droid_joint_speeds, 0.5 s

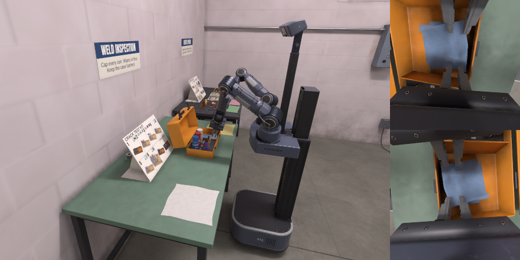R joints 27 52 29 113 -68 20 -40, 451 -120 66, 17 37 -91, 98 1 19, 18. L joints -14 61 17 103 -73 33 -3, 449 -30 67, 19 -10 -98, -98 -1 -19, 13. Torso joints 593. Base. Camera 203 1543 804, 23 -89 -40, -97 -26 2

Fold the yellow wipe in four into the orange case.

[0.16, -0.17, 0.37, 0.01, 0.42, 0.39, -0.27, 0.75, 0.11, -0.19, 0.26, -0.01, 0.39, 0.29, -0.35, 0.75, 0.000, 0.000, 0.000, 0.000]
